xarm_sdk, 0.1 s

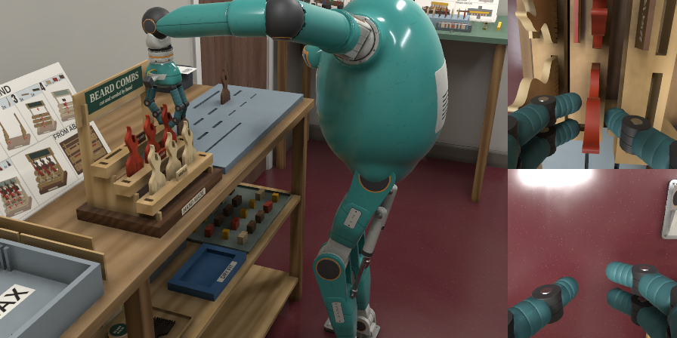R 19 -390 492, 2 -2 -100, 0 100 -2, 21, tips 0 -20 146, 12 18 146, -12 18 146. L 369 547 1041, -3 -1 -100, 100 -1 -3, 18, tips 0 18 145, 12 -16 147, -12 -17 147. Base. Camera -377 1788 1586, 35 -83 -43, -92 -38 -1
right.set_servo_cartesian([18.8, -389.9, 491.8, -179.1, 1.2, 180.0])
right.set_gripper_position(141)
right.move_thumb(0.0, -19.6, 145.7)
right.move_index(11.5, 18.4, 146.5)
right.move_middle(-11.5, 18.4, 146.5)
left.set_servo_cartesian([369.4, 546.6, 1040.9, -178.2, 0.6, 89.6])
left.set_gripper_position(118)
left.move_thumb(0.0, 18.0, 145.4)
left.move_index(11.5, -16.4, 146.7)
left.move_middle(-11.5, -17.0, 146.9)
base.move(0.0, 0.0, 0.0)

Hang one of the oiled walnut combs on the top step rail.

right.set_servo_cartesian([19.1, -389.9, 491.7, -179.1, 1.2, 180.0])
right.set_gripper_position(143)
right.move_index(11.5, 18.3, 146.4)
right.move_middle(-11.5, 18.3, 146.4)
left.set_servo_cartesian([369.4, 546.6, 1045.9, -178.3, 0.6, 89.6])
left.set_gripper_position(123)
left.move_thumb(0.0, 18.9, 145.4)
left.move_index(11.5, -16.7, 146.6)
left.move_middle(-11.5, -17.5, 146.9)
